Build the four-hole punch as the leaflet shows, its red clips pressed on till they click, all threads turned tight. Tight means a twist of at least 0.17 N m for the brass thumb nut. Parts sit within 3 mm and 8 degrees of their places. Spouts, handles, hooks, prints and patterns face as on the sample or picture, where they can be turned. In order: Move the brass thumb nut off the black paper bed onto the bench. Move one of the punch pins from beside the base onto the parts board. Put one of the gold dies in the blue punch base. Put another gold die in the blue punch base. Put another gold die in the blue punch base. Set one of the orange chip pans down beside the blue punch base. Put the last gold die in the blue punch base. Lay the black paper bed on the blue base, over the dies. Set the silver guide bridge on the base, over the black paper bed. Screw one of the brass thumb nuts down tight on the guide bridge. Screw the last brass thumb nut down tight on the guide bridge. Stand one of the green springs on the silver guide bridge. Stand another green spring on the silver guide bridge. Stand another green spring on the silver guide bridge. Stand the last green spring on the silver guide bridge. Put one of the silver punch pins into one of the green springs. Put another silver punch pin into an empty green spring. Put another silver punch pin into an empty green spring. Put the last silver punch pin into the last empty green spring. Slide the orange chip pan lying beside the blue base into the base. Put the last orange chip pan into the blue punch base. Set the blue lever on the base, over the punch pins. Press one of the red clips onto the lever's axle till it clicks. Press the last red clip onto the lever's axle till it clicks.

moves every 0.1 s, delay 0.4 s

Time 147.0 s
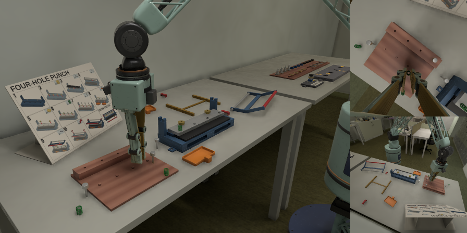C523 R474604434500600500531500595014e565450452

R539489549500511498500
R540490549501512498500
R540490549501512498500
R540490548501511498500
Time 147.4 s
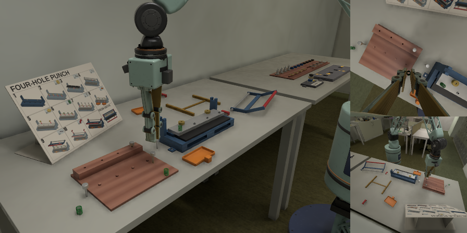C523 R487596449498600499543502590014e577435462

R539492548501511498500
R537499545501511498500
R533506540502510498500
R522513527502507498500
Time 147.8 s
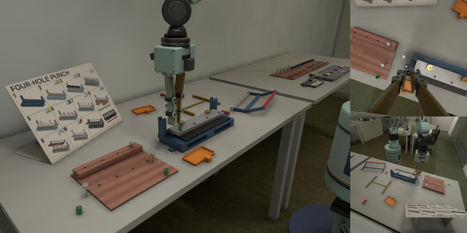C523 R504592469498600498558502581014e589424474

R512516514501504498500
R504516505501502498500
R501512501
hold
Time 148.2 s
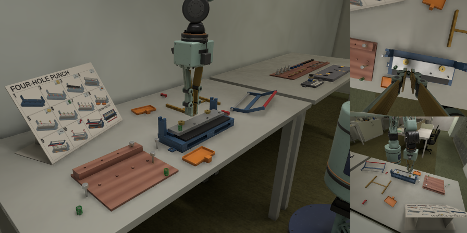C523 R517594485498600498569503572014e596419482

R499502500501500499500
hold
hold
R501502501
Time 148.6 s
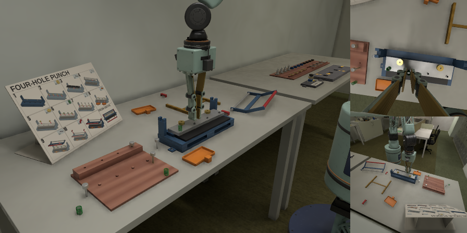C523 R519599486499600499570501571014e592422483

R501504501
R500506500
R500506500
R500506500
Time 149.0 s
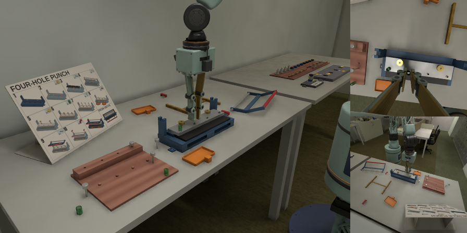C523 R518599487500600500570500571014e592422483

R500505500
hold
hold
R500500500
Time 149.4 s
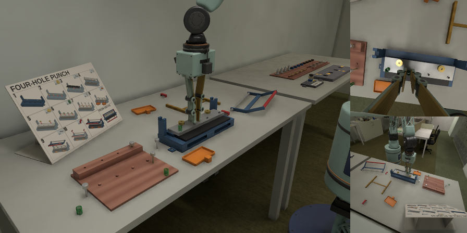C523 R519602487500600500570500571014e590423483

hold
R500500500500500500509
R500500500500502500500
R500500500500503500500
R500499500
